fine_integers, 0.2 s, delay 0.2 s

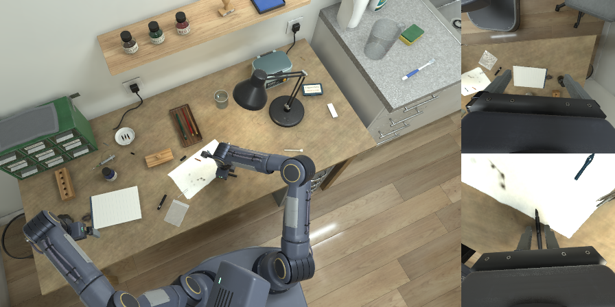R 514 -62 3, 0 0 -100, 87 -50 0, 26. L 314 475 298, 0 0 -100, 0 100 0, 110. Base. Camera 27 13 1416, 37 -8 -92, -25 -97 -2
51440,-6243,346,27211,15692,-16,2581,31417,47500,29847,0,-31395,27,11000,0,0,0

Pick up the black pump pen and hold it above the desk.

51433,-6265,-254,27209,15692,-15,2581,31427,47503,29847,-1,-31394,12,11000,3,-9,0
